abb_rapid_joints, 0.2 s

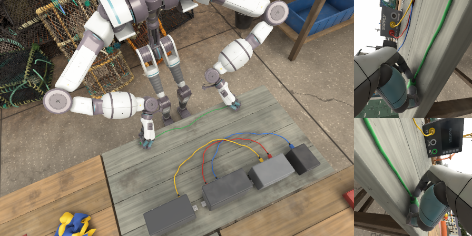R joints 83 61 -118 128 5 -100 81, 463 -388 5, -4 -66 -75, 99 -11 4, 9, tips 24 37 133, 26 79 135, 9 55 93. L joints 86 47 -119 125 1 -95 72, 531 248 5, 20 64 -75, -97 25 -4, 9, tips 23 -38 133, 26 -81 136, 9 -54 93. Torso joints 519. Base. Camera 1046 -312 1149, -47 14 -87, 47 87 -12
T_ROB_R: MoveAbsJ [83.3,61.1,-117.9,127.8,4.9,-100.2,80.5], vmax, fine, tool0;
T_ROB_R: g_MoveTo 9.3;
T_ROB_R: Set_thumb [23.6,37.3,133.2];
T_ROB_R: Set_index [26.1,79.4,135.2];
T_ROB_R: Set_middle [8.7,54.6,93.0];
T_ROB_L: MoveAbsJ [86.3,47.4,-119.4,125.1,1.4,-95.4,71.6], vmax, fine, tool0;
T_ROB_L: g_MoveTo 9.1;
T_ROB_L: Set_thumb [23.3,-38.1,133.2];
T_ROB_L: Set_index [25.8,-80.7,135.5];
T_ROB_L: Set_middle [8.7,-54.4,92.7];
Set_torso [518.5];
Set_base [0.0,0.0,0.0];

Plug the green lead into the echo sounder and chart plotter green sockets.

T_ROB_R: MoveAbsJ [83.3,61.0,-117.9,127.7,5.0,-100.2,80.4], vmax, fine, tool0;
T_ROB_R: g_MoveTo 6.4;
T_ROB_R: Set_thumb [24.6,38.2,133.5];
T_ROB_R: Set_index [27.0,75.0,135.1];
T_ROB_R: Set_middle [7.9,54.6,92.6];
T_ROB_L: MoveAbsJ [86.4,47.4,-119.4,125.0,1.5,-95.3,71.5], vmax, fine, tool0;
T_ROB_L: g_MoveTo 6.2;
T_ROB_L: Set_thumb [23.5,-38.7,133.4];
T_ROB_L: Set_index [26.7,-76.2,135.5];
T_ROB_L: Set_middle [8.7,-54.4,92.8];
Set_base [0.1,0.1,0.0];
